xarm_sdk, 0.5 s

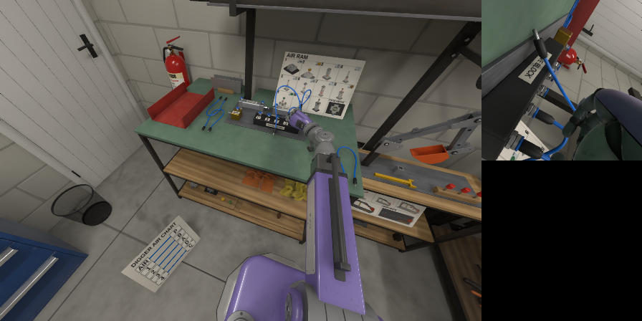R 773 167 923, 99 3 -14, -1 100 10, 7, tips 18 29 104, 18 66 105, 6 36 86, -9 31 79, -18 32 70. Base. Head 20 50. Camera 28 198 1394, 60 22 -77, 34 -94 0
arm.set_servo_cartesian([772.8, 167.0, 923.1, 145.7, 80.0, 146.7])
arm.set_gripper_position(61)
arm.move_thumb(17.9, 29.4, 104.1)
arm.move_index(17.8, 66.0, 105.2)
arm.move_middle(6.0, 36.2, 86.3)
arm.move_ring(-8.5, 31.3, 78.8)
arm.move_little(-17.8, 32.2, 70.2)
base.move(0.0, 0.0, 0.0)
head.move(20.1, 50.0)

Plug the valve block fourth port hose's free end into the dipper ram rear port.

arm.set_servo_cartesian([699.8, 187.8, 946.2, 173.8, 55.9, 179.6])
arm.set_gripper_position(58)
arm.move_thumb(17.4, 28.4, 104.4)
arm.move_index(17.8, 66.2, 105.2)
arm.move_middle(5.8, 36.4, 86.0)
arm.move_ring(-8.4, 31.8, 77.9)
arm.move_little(-17.7, 32.3, 71.2)
base.move(-0.1, 0.2, 0.0)
